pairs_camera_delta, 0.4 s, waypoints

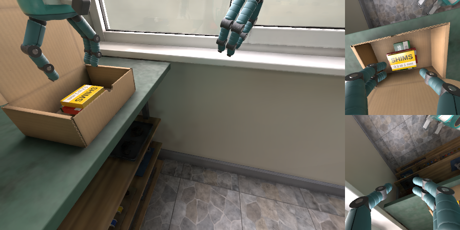R 137 -161 346, -17 69 70, -64 46 -61, 43, tips 0 -31 146, 12 30 147, -12 29 147. L -212 -107 326, -10 74 67, -48 56 -68, 70, tips 0 46 146, 12 -41 146, -12 -42 147. Base. Head -27 38. Camera 1035, 0 -79 -62

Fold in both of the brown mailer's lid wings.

R: position x=-22 y=-24 z=+18 rotation rx=+2.7 ry=-7.6 rz=-2.4 grip=-1 thumb thumb_x=+0 thumb_y=+0 thumb_z=+0 index index_x=+0 index_y=+0 index_z=+0 middle middle_x=+0 middle_y=+0 middle_z=+0 | L: position x=+4 y=-11 z=-38 rotation rx=+4.3 ry=+19.5 rz=+18.8 grip=-21 thumb thumb_x=+0 thumb_y=-12 thumb_z=+0 index index_x=+0 index_y=+11 index_z=+0 middle middle_x=+0 middle_y=+11 middle_z=+0 | base forward=+0 left=+0 turn_left=+0.0
